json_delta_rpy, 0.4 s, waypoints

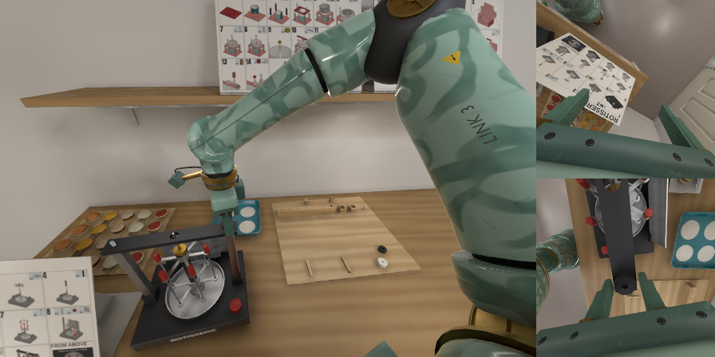R 422 -74 1213, 0 1 -100, 99 -11 0, 40. L 450 601 1352, 0 0 -100, -1 100 0, 110. Base. Head -25 34. Camera 108 -37 1543, 76 -35 -55, -42 -91 0

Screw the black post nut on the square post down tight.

{"right": {"position": {"x": -1.5, "y": 0.6, "z": 1.3}, "rotation": {"roll": 0.0, "pitch": 0.0, "yaw": 15.0}}, "left": {"position": {"x": -0.1, "y": 0.1, "z": 0.0}}, "head": {"pan": -0.1, "tilt": 0.0}}
